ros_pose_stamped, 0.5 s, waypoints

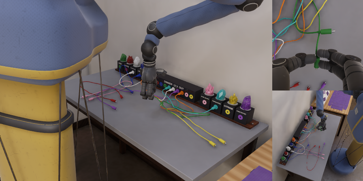R 435 -292 102, 10 -4 -99, -99 5 -11, 2, tips 0 -15 158, 15 7 160, -15 12 160. Base. Camera -837 -649 723, 86 30 -41, 34 -94 2
pose: {position: {x: 0.4346, y: -0.2915, z: 0.1023}, orientation: {x: -0.686, y: 0.726, z: -0.051, w: 0.022}}
gripper: {position: 0.0020}
thumb: {thumb_x: 0.0000, thumb_y: -0.0148, thumb_z: 0.1583}
index: {index_x: 0.0152, index_y: 0.0069, index_z: 0.1602}
middle: {middle_x: -0.0152, middle_y: 0.0124, middle_z: 0.1596}
base: {forward: 0.0000, left: 0.0000, turn_left: 0.000}

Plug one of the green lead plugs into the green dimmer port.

pose: {position: {x: 0.5221, y: -0.2737, z: 0.1018}, orientation: {x: -0.387, y: 0.916, z: -0.109, w: 0.002}}
gripper: {position: 0.0000}
thumb: {thumb_x: 0.0000, thumb_y: 0.0067, thumb_z: 0.1430}
index: {index_x: 0.0152, index_y: -0.0121, index_z: 0.1478}
middle: {middle_x: -0.0152, middle_y: -0.0057, middle_z: 0.1489}
base: {forward: 0.0000, left: -0.0001, turn_left: 0.000}
